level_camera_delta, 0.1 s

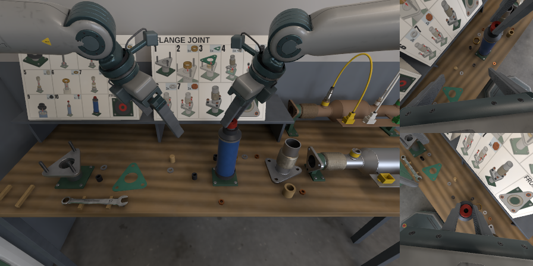R 87 328 457, -28 91 29, 71 0 70, 35. L -104 315 432, 29 91 29, 71 0 -70, 128. Base. Head 0 40. Camera 594, 0 64 77, 100 0 0

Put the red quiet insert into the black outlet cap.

R500504500500500500465 L500500500500500500500 B500500500
